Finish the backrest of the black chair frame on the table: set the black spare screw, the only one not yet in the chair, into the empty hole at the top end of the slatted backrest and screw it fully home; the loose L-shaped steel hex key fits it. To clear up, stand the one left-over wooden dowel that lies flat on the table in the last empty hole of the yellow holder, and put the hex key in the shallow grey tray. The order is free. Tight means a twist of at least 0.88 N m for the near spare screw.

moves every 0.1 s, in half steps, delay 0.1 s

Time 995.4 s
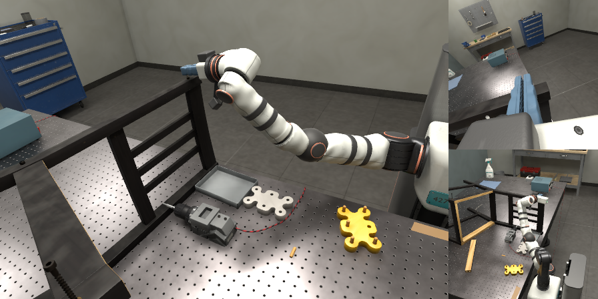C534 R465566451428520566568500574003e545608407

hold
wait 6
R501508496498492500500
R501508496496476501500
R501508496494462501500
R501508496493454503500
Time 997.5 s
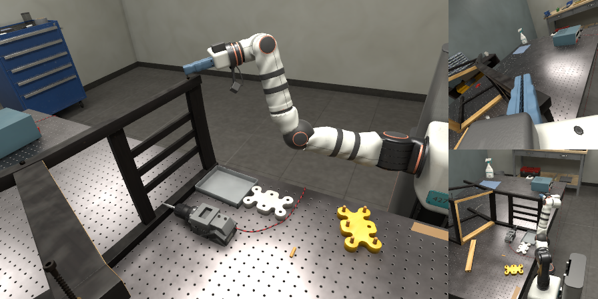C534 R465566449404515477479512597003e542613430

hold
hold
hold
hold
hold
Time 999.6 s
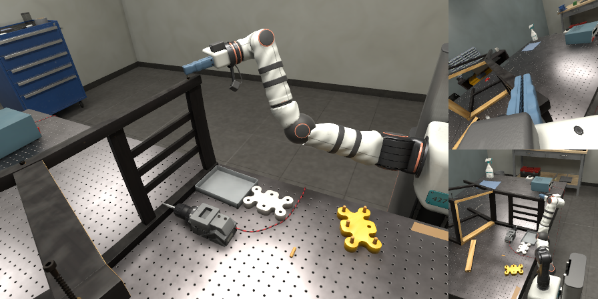C534 R465566449407513466467513594003e543609431

R501496496
R499490496500502498500
R499484498500504500500
R501484496500504502500
hold
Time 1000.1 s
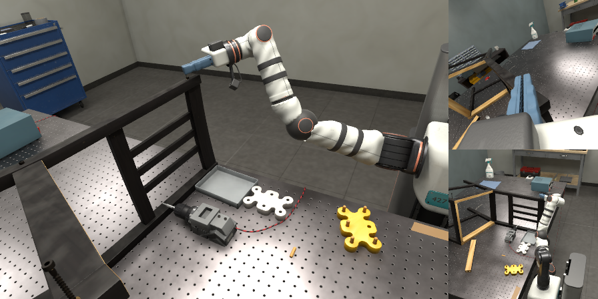C534 R464566449407515465467514593003e545604429

hold
R507494496
R509502496
R507504496
R505502495500498502500
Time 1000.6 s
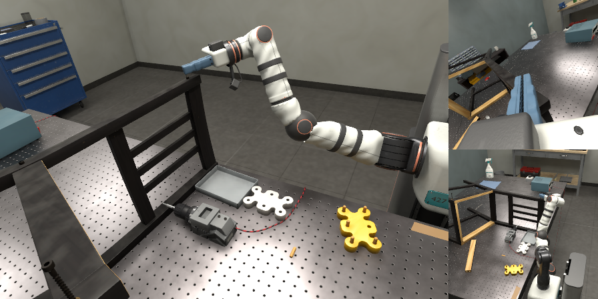C534 R465566449407514466467514594003e544607430

R503504497500494502500
R501504496500490502500
R501504496498486501500
R501504496498484501500
R501504496497484503500
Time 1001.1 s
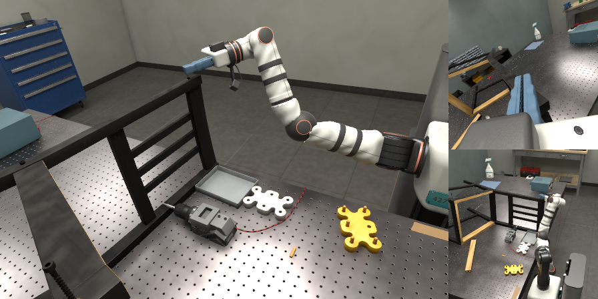C534 R466566449409512461462513592003e544607431

R501504496497484503500
hold
R501504496
R501504496498498500500
hold
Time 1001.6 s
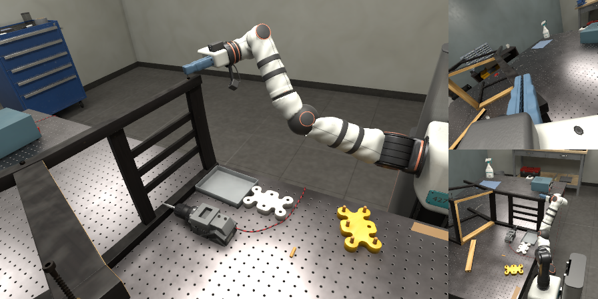C534 R466566449412510453454514588003e546604433

hold
hold
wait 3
R501504496497500503500
R503502497497500505500
R503500497497498503500
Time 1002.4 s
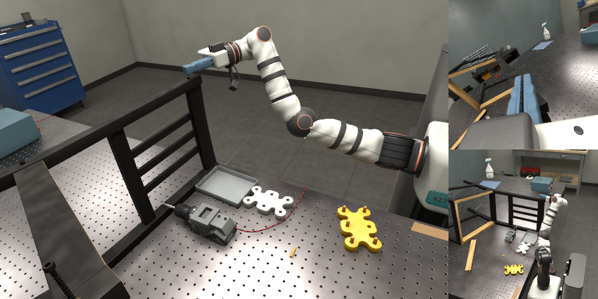C534 R466566449412507452454514587003e545607434

R501498496
R501494496
hold
R503492497
hold
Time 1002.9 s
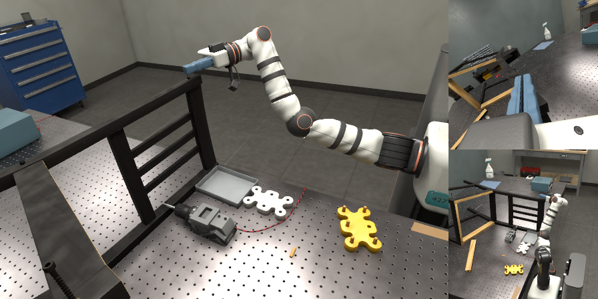C534 R466566449413508452453515587003e545605433

R503492497499500504500
hold
hold
R503498497
R503500497497500503519
R503502497
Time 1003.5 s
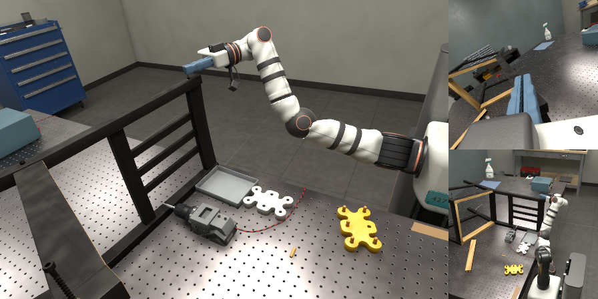C534 R466566449413507451453514587003e545607434

hold
R500502498500502500500
hold
R502500499
R505498495
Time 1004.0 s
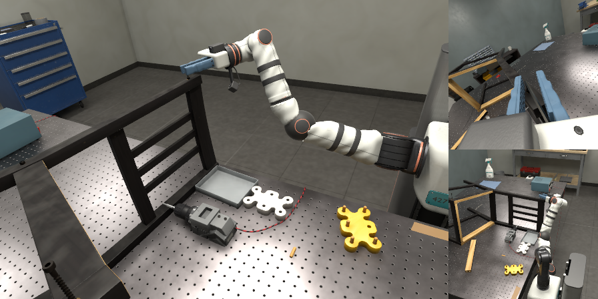C534 R466566449413506452453514587025e544609435

hold
hold
hold
R499502496497496503500
R499502496497494505496
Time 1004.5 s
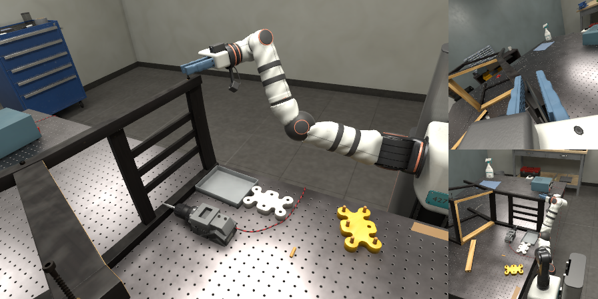C534 R466566448413505451452515586025e544610436

R500502500497494505500
R504498501497494505491
R504498501
R500500500500500502500
hold
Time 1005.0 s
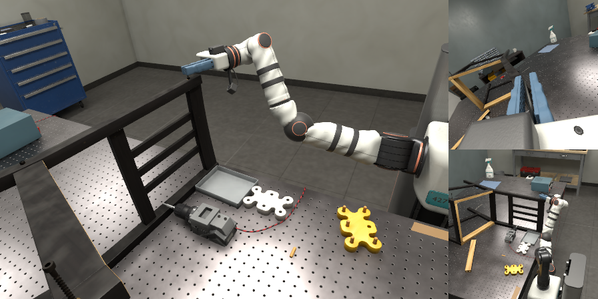C534 R466566449415501448448515584013e544612438

R502500499500500500487
hold
R503500497
hold
hold
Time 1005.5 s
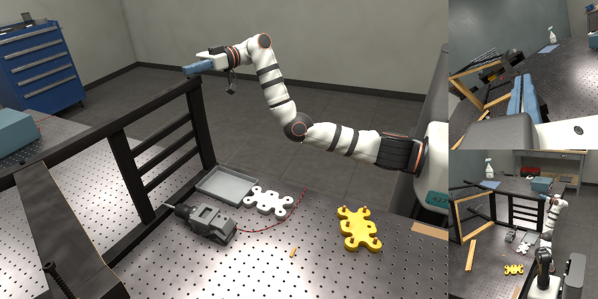C534 R466566449415501448448515584003e544612438

hold
R500502498500500498500
R500502498503500495500
R496506499505498489500
R499504496508498485500
R501502494509498490500
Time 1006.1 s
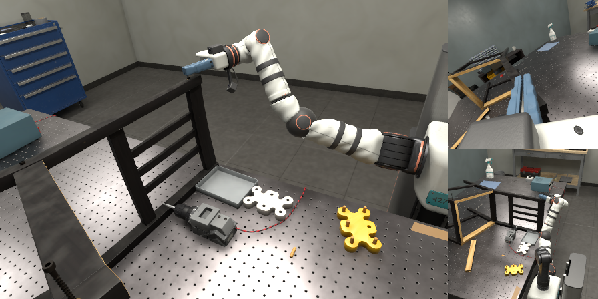C534 R465567449416506447448516584003e547601435

hold
hold
R503500497
hold
hold
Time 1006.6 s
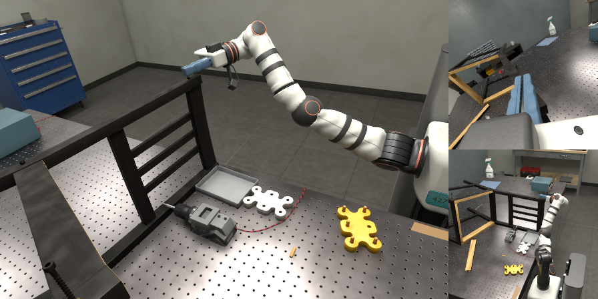C534 R465567449416510446448515584003e549598435

R500504500502518499500
R500506500503536495500
R498506500508546494500
R498506500508554492500
R498506500510564492500
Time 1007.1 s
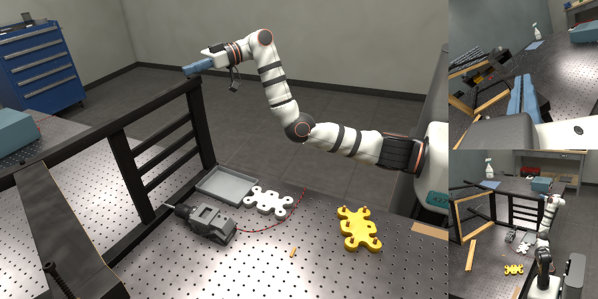C534 R465567449405513470472513595003e542614431

R500506502510570490500
R500506502509570490500
R501508502509568490500
R501508502509568490500
R502506500504554491500
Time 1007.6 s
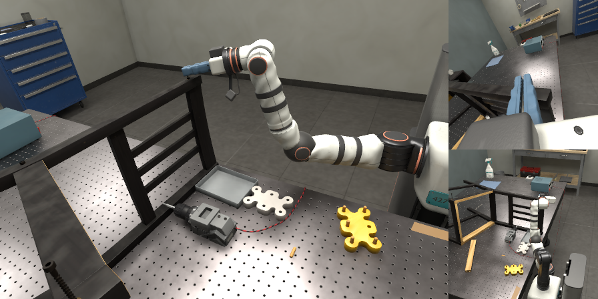C534 R465567450405518526528507596003e541617418

R502506500502544490500
R502506499504538493500
R502506499503532495500
R502506499501526496500
R503506497499520496500
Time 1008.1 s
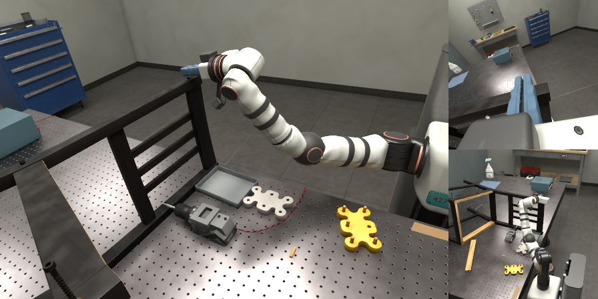C534 R465567451426520564565500576003e544609408

R503504497499514496500
hold
hold
hold
hold
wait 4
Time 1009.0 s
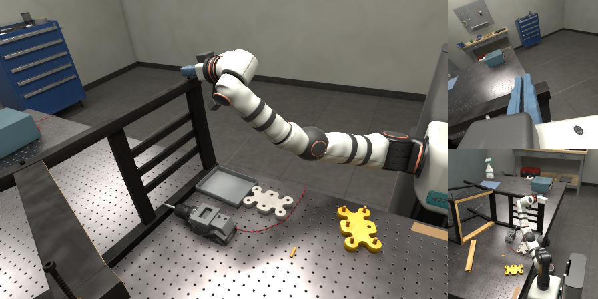C534 R465567451430521569570499571003e545607407

hold
R503504495500494500500
R501504494498486501500
R501504494496484501500
R501504494498486500500
R503504495500492500500
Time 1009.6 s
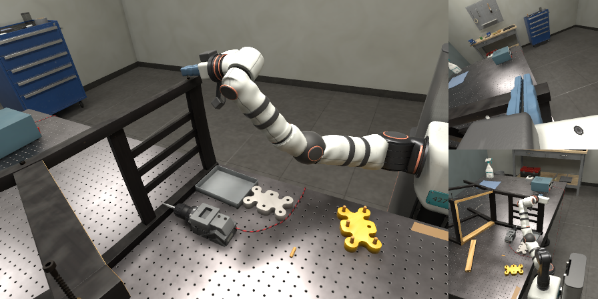C534 R465567451421520558560501580003e543611408

hold
hold
R503504495497494497500
R501504494496484499500
R501504494498482500500
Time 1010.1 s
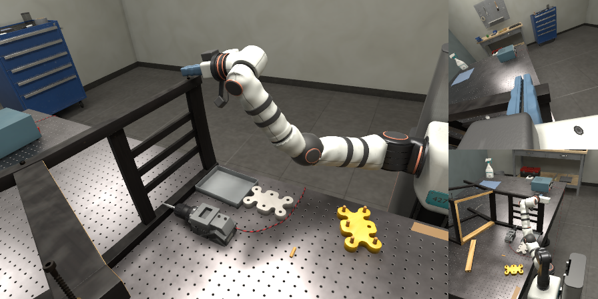C534 R465567451417520551553503585003e543613410

R501504494498484500500
hold
R503504495
R503504495500500498500
hold
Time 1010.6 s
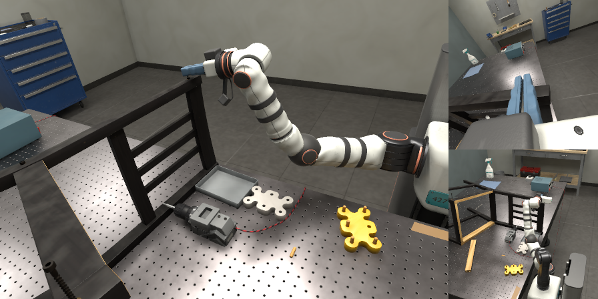C534 R465567451412519544546503589003e542614412

hold
R503504495496490499500
R501504494496478499500
R501504494496476499500
R501504494498480500500
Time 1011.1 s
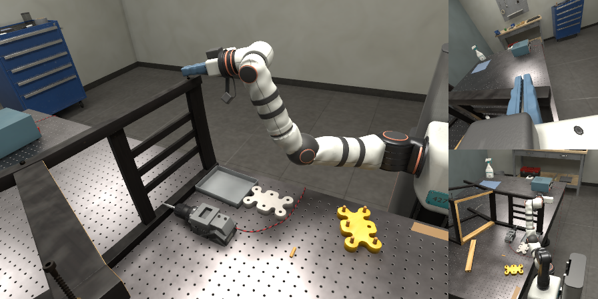C534 R465567450408519534535505593003e542615414

R503504495498488500500
hold
hold
R501504494499490498500
R501504494496478499500
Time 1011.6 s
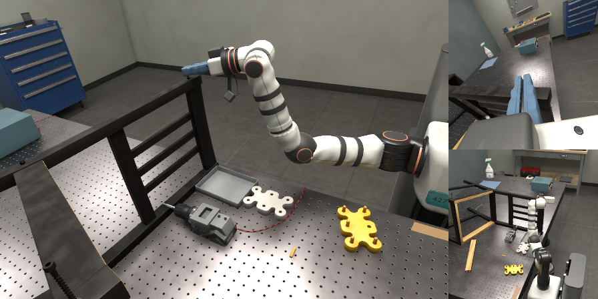C534 R465567450405519526527507596003e541616417

R502504492496476499500
R501504494498480500500
hold
R501504494
hold
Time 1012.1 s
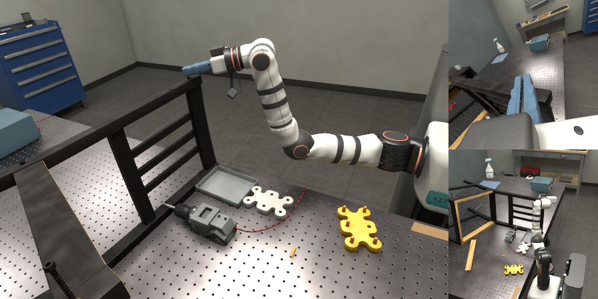C534 R465567450402517511513509599003e541617423

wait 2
R501502494499492498500
R503502495499490498500
R503500495499490498500
R501498494499490498500
R501496494
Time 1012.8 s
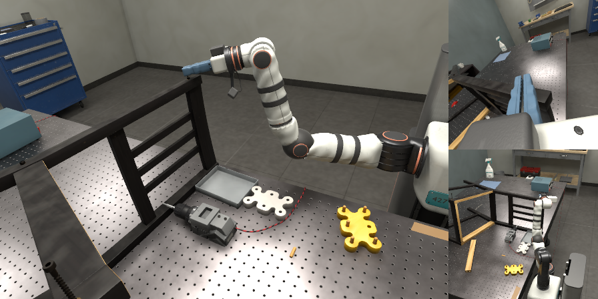C534 R465567450402518507509509599003e541617423

hold
R503494495
hold
hold
hold
R508498494
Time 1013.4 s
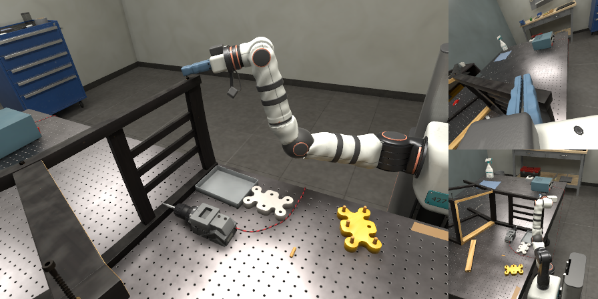C534 R464567450402518506508509599003e541616423

R508500494
R506502493
hold
hold
hold
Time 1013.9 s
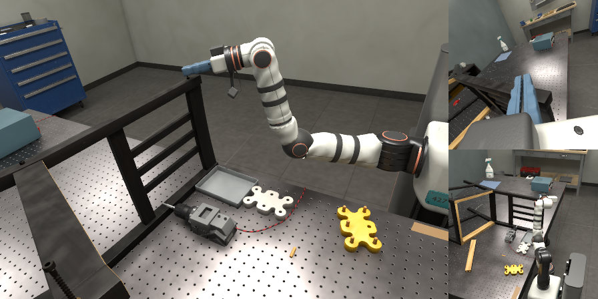C534 R465567450402517506507509599003e541617424

hold
R506500493499490498500
R506498493498482500500
R504498493498478500500
R504498493498478500500
R506498493498484500500
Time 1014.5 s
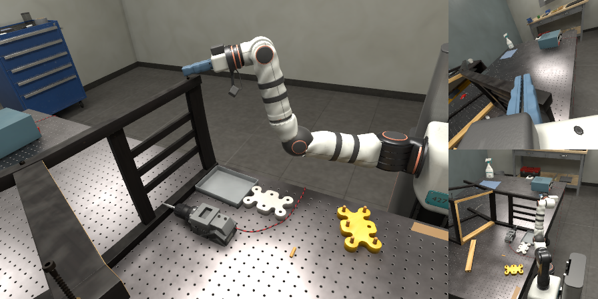C534 R465567450401517496498510599003e541616426

hold
hold
R504498493498488500500
R504498493498480500500
R506498493498478501500
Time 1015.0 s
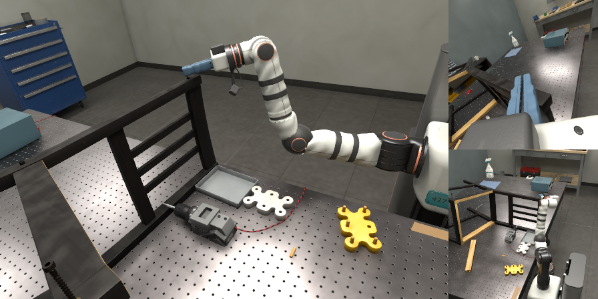C534 R465567449402516487489511599003e542615429

R506498493498478501500
R506498493498484500500
hold
hold
hold
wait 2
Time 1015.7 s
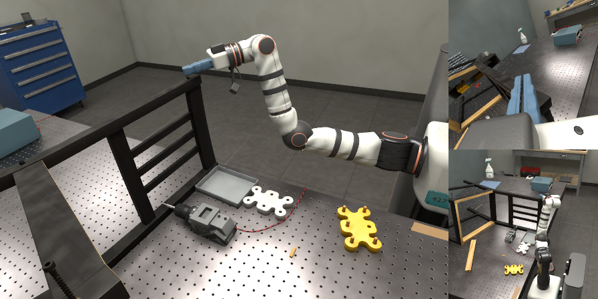C534 R465567449403515478480512597003e542614430

hold
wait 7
R506500493500498500523
hold
hold
hold
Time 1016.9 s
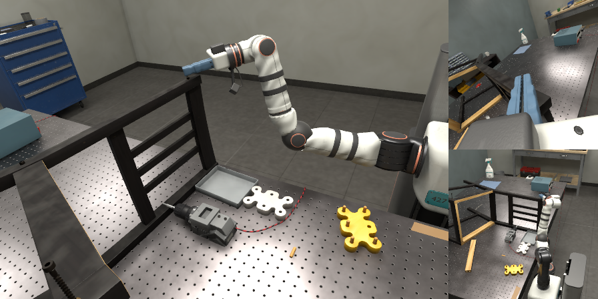C534 R465567449404514477479512597016e542615431

hold
R500504502
hold
R503498497
R504498493
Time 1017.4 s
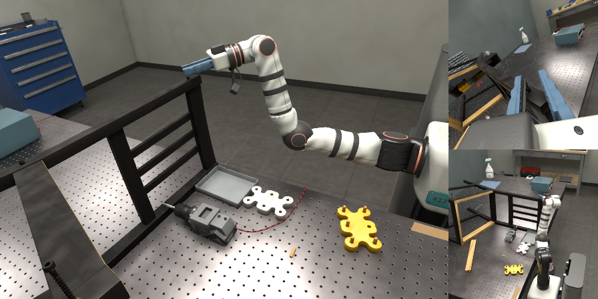C534 R465567449404515477479512597029e542615431

R504498491
R504498493
hold
hold
hold
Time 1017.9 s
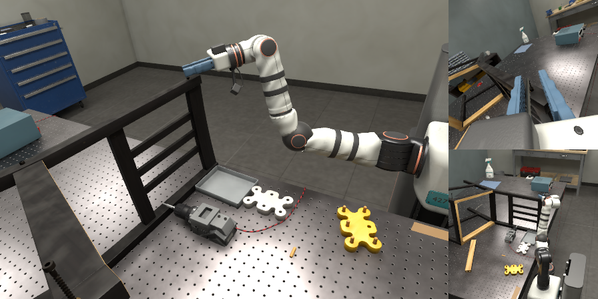C534 R465567447404515477479512597029e542615431

hold
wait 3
R500498500500510498500
R500498500503522497500
R500498498505530497500
R498500500505532497500
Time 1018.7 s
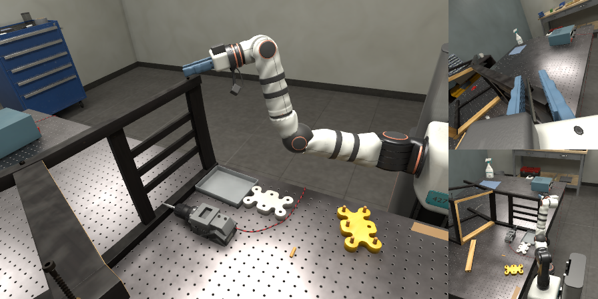C534 R465567448402517488489511599029e542615428

R500500502503530497500
R500500502502526499500
R500498500502516500500
hold
hold
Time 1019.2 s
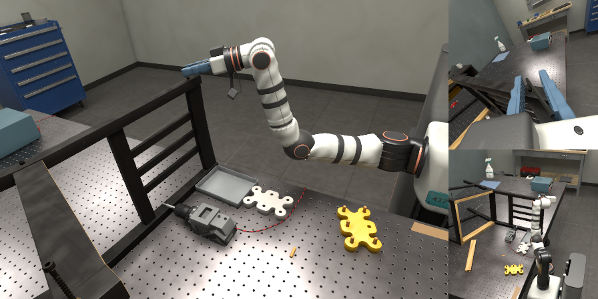C534 R465567448402518509511509599030e541616422

hold
hold
R502496499500490502497
R504494499499482506490
R505496503498480508500
R505498505498480508485
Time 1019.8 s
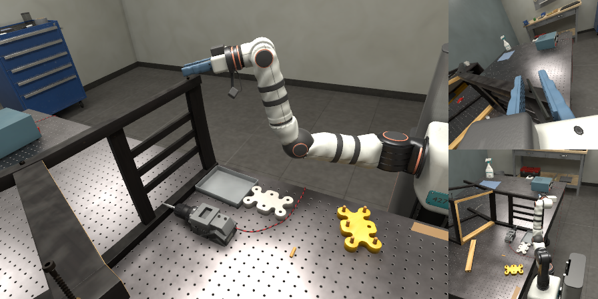C534 R465566449401515499500510599020e541618427

R504498501499484506500
R502498499500492502500
hold
R502498499500498500500
hold
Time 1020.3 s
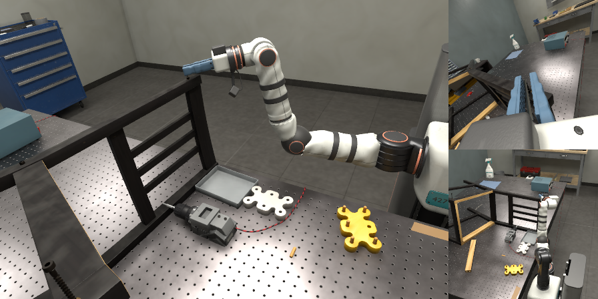C534 R465566449401513491492511599014e542620432

R502498500500500500486
hold
hold
hold
hold
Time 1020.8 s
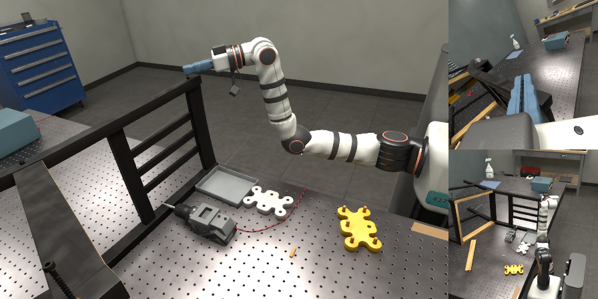C534 R465566450401513491492511599003e542619432

hold
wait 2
R501498496500508498500
R500498498501514494500
R500498498502514492500
R501496496501512494500
